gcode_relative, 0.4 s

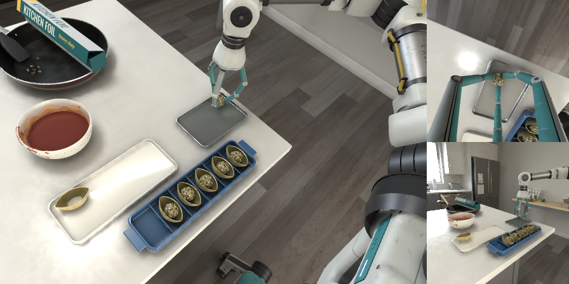R 524 -267 30, 0 0 -100, -97 25 0, 27, tips 0 -19 199, 17 10 199, -18 10 199. Base. Camera 235 261 656, 27 -51 -81, -77 -62 14

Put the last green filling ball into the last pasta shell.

G91 G1 X2.8 Y32.9 Z36.9 A-0.3 B-0.2 C0.6 S12.2
